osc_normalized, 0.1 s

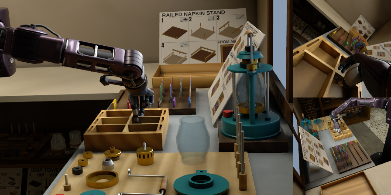R 511 -344 869, -1 3 -100, 33 94 3, 19, tips 13 23 105, 20 55 105, 6 55 105, -8 34 52, -18 34 47. Base. Camera 402 -1701 1263, 10 97 -24, 99 -12 -6

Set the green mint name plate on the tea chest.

[0.008, 0.009, 0.064, 0.002, 0.002, -0.015, 0.53, 0.000, 0.000, 0.000, 0.000, 0.000, 0.000, 0.000, 0.000, 0.000, 0.000, -0.006, 0.008, 0.000, 0.000, 0.000, 0.000, 0.000, 0.000]
